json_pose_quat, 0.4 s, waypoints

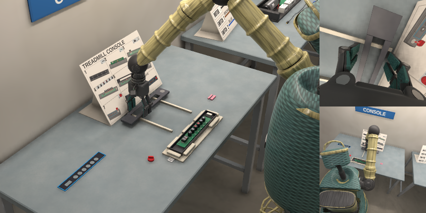R 786 -174 34, -1 1 -100, 98 -22 -1, 76. Base. Camera 136 1309 1171, 29 -77 -57, -94 -35 0
{"arm": {"position": [0.786, -0.174, 0.034], "rotation": [0.006, -0.781, -0.624, -0.002], "gripper": 0.076}, "base": [0.000, 0.000, 0.000]}

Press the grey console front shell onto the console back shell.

{"arm": {"position": [0.786, -0.174, 0.035], "gripper": 0.019}}
